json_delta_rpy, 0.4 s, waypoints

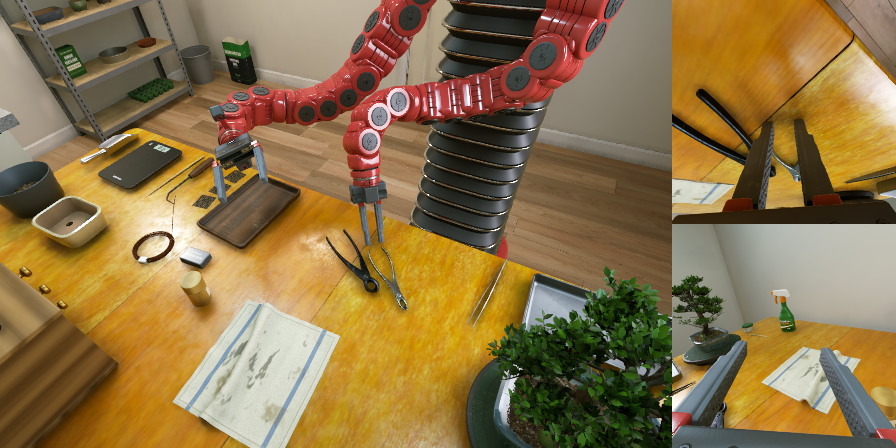R 673 -288 230, 68 73 -7, 69 -66 -28, 80. L 500 -85 15, 37 34 -86, -67 74 0, 22. Camera 1035 184 679, -57 -41 -71, -52 85 -7

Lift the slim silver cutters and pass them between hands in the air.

{"right": {"position": {"x": -0.3, "y": 0.2, "z": -1.1}, "rotation": {"roll": -0.1, "pitch": -0.1, "yaw": 0.0}}, "left": {"position": {"x": 2.5, "y": 4.3, "z": 15.0}, "rotation": {"roll": -1.0, "pitch": 0.2, "yaw": -0.2}}}
